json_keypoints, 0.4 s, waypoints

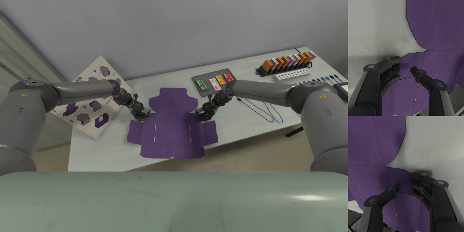R 565 -170 25, 0 40 -91, -1 -91 -40, 23, tips 0 -20 145, 23 20 147, 0 21 147, -23 21 147. L 569 184 24, 0 -41 -91, -1 -91 41, 22, tips 0 19 145, 23 -20 147, 0 -21 147, -23 -21 147. Base. Head 0 60. Camera 120 0 801, 50 0 -87, 0 -100 0
{"right": {"points": [564.2, -218.6, 134.4, 565.0, -150.5, 33.3, 564.5, -189.6, 16.0], "thumb": [0.0, -19.7, 144.8], "index": [23.0, 20.4, 147.1], "middle": [0.0, 20.9, 146.9], "ring": [-23.0, 20.6, 146.6]}, "left": {"points": [568.9, 232.9, 133.8, 568.9, 164.6, 32.9, 569.2, 203.0, 15.7], "thumb": [0.0, 19.2, 145.1], "index": [23.0, -19.9, 146.7], "middle": [0.0, -20.5, 146.7], "ring": [-23.0, -20.6, 146.6]}, "base": [0.0, 0.0, 0.000], "head": [0.000, 1.048]}

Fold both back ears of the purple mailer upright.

{"right": {"points": [565.2, -213.9, 137.8, 565.4, -151.3, 34.5, 565.3, -176.6, 22.9], "thumb": [0.0, -19.4, 145.0], "index": [23.0, 15.3, 145.9], "middle": [0.0, 14.6, 146.0], "ring": [-23.0, 15.6, 146.7]}, "left": {"points": [569.6, 228.1, 137.4, 569.6, 165.1, 34.3, 569.8, 189.9, 22.8], "thumb": [0.0, 19.4, 145.6], "index": [23.0, -16.9, 146.7], "middle": [0.0, -16.5, 146.7], "ring": [-23.0, -15.8, 146.9]}, "base": [0.0, -0.2, 0.000], "head": [0.003, 1.046]}
